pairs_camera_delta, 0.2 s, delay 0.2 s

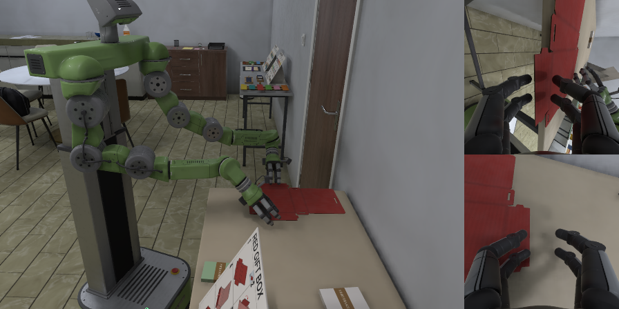R 153 230 1269, 68 72 13, -2 20 -98, 44, tips 18 -30 147, 18 30 147, -18 30 147, -18 -28 145. L 190 136 1543, -1 86 -52, 1 -52 -86, 32, tips 18 24 147, 18 -24 146, -18 -24 146, -18 24 146. Base. Camera 773, 1 -91 -42

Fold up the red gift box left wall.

R: position x=-2 y=+13 z=+4 rotation rx=-0.4 ry=-0.2 rz=+0.5 grip=+1 thumb thumb_x=+0 thumb_y=+0 thumb_z=+0 index index_x=+0 index_y=+0 index_z=+0 middle middle_x=+0 middle_y=+0 middle_z=+0 ring ring_x=+0 ring_y=-5 ring_z=+2 | L: position x=+0 y=+5 z=-11 rotation rx=+0.1 ry=-0.1 rz=-0.1 grip=+1 thumb thumb_x=+0 thumb_y=+0 thumb_z=-1 index index_x=+0 index_y=-1 index_z=+0 middle middle_x=+0 middle_y=-1 middle_z=+0 ring ring_x=+0 ring_y=+0 ring_z=+0 | base forward=+0 left=+0 turn_left=+0.0
